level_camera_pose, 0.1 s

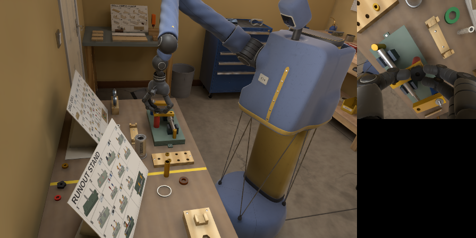R -50 714 1191, 0 100 1, -92 -1 38, 24, tips 0 -24 158, 15 23 160, -15 22 159. Base. Camera 845, 4 53 84, 100 -8 0
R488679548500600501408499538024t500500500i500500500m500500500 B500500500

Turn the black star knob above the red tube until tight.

R488678548499600500431499572009t500506498i500494498m500497498
